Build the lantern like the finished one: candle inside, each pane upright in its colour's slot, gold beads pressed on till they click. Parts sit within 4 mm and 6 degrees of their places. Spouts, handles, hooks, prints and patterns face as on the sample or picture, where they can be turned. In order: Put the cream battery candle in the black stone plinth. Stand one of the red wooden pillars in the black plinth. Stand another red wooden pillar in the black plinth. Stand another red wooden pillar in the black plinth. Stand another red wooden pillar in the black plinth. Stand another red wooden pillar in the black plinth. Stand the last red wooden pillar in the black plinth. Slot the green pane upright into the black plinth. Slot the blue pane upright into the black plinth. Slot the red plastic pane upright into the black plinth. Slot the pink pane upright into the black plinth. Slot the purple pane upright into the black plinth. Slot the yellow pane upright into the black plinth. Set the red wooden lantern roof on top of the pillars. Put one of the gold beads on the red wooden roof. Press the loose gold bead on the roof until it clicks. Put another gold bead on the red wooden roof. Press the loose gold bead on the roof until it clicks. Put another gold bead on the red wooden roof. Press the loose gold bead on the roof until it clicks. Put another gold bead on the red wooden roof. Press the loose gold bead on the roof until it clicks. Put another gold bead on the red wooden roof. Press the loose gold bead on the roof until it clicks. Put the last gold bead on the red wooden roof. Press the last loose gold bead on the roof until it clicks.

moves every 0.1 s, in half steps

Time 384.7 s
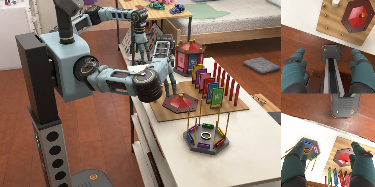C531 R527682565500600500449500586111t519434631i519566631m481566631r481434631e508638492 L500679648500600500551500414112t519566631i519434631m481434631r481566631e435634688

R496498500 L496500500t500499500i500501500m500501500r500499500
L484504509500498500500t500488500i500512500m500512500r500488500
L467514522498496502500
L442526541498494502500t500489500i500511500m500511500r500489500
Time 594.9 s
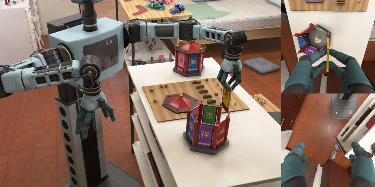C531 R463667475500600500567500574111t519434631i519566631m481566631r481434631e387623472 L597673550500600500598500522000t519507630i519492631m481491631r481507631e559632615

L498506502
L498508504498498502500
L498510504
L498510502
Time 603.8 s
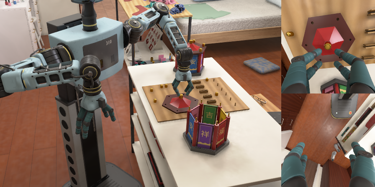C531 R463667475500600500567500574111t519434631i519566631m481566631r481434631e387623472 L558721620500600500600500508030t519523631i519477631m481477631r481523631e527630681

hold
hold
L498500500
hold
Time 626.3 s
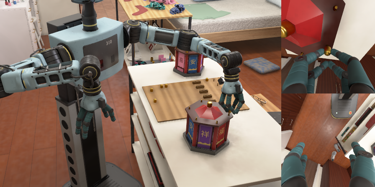C531 R463667475500600500567500574111t519434631i519566631m481566631r481434631e387623472 L601694536510597476592500538012t519512630i519484630m481495631r481505631e558645616

L498514502
L498514502
L498512502
hold
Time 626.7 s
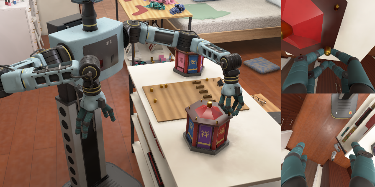C531 R463667475500600500567500574111t519434631i519566631m481566631r481434631e387623472 L601697536510597476592500538012t519512630i519484630m481495631r481505631e558646616

hold
hold
hold
Lt500490496i500517493m500517491r500483491
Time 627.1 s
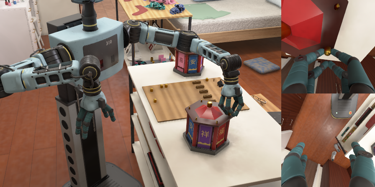C531 R463667475500600500567500574111t519434631i519566631m481566631r481434631e387623472 L601697536510597476592500538012t519512630i519484630m481495631r481505631e558646616

L500496502t500497499i500505498m500505498r500495498
L500492502t500501500i500499500m500499500r500501500
L498488502t500504500i500497500m500497500r500503500
L498480502t500506500i500495500m500494500r500506500
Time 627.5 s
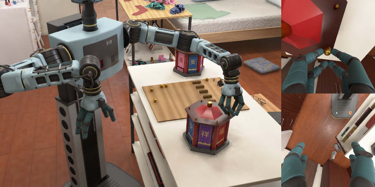C531 R463667475500600500567500574111t519434631i519566631m481566631r481434631e387623472 L601696536510597476592500538017t519515631i519482631m481492631r481508631e558646616

L498474502t500508500i500493500m500488499r500512499
L498472502t500504501i500495501m500489500r500511500
L498472502t500501501i500500501
L498480502i500504500
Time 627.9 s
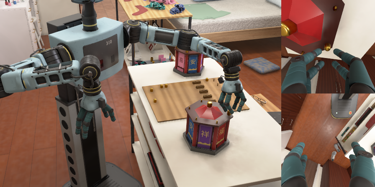C531 R463667475500600500567500574111t519434631i519566631m481566631r481434631e387623472 L601692536510597476592500538027t519520631i519477631m481482631r481518631e558645616

hold
hold
hold
hold
L498500500504500502500t500494500i500504501m500506500r500494500
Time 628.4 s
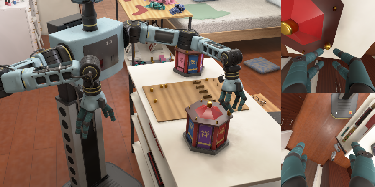C531 R463667475500600500567500574111t519434631i519566631m481566631r481434631e387623472 L601691536510597476592500538023t519519632i519481631m481481631r481519631e558644616

L498502500508500504500i500504501
L498502498512500505500t500494500i500505500
L498502498512500503500t500494500i500506500m500506500r500494500
L498500498510500504500t500494500i500506500m500506500r500494500
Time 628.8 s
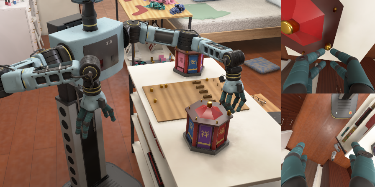C531 R463667475500600500567500574111t519434631i519566631m481566631r481434631e387623472 L601692535507598482592500538009t518512632i519486631m481488631r481512631e558644612

L498502500t500494500i500506500m500506500r500494500
L496504502t500494500i500506500m500506500r500494500
L498508502i500506500m500505500r500494500
L498514502t500498499i500502499m500502499r500498499
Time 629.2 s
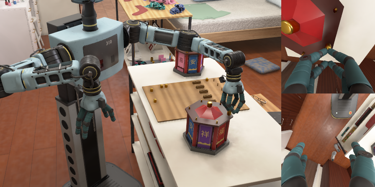C531 R463667475500600500567500574111t519434631i519566631m481566631r481434631e387623472 L601693535507598484592500538000t518506632i519492632m481493632r481507632e558643610

L500518502t500488494i500517492m500517492r500483492
L498520500t500485492i500522488m500522488r500479488
L498522500t500487494i500518491m500518491r500483491
L500528500t500492497i500512495m500510495r500490495
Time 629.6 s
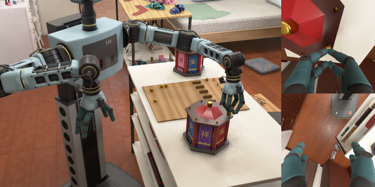C531 R462667475500600500567500574111t519434631i519566631m481566631r481434631e387622472 L601694535507598484592500538000t518506631i519492631m481495631r481505631e558644610

L500530500i500510496m500509496r500491496
L500530500
hold
hold
